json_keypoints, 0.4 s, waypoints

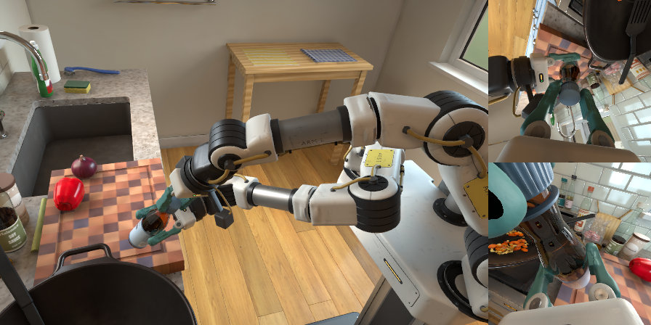R 636 -109 172, 95 29 -12, 31 -83 46, 46. L 586 -80 258, 43 -31 -85, 89 29 35, 28. Camera 629 392 715, -28 -75 -60, -95 28 9
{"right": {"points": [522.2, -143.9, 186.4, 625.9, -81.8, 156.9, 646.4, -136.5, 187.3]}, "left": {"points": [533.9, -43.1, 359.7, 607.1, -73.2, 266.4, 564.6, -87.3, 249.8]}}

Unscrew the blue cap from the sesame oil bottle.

{"right": {"points": [522.2, -144.3, 186.6, 627.5, -86.3, 159.4, 644.9, -133.0, 185.4]}, "left": {"points": [533.6, -43.2, 360.4, 589.9, -70.6, 257.5, 581.3, -88.9, 259.7]}}
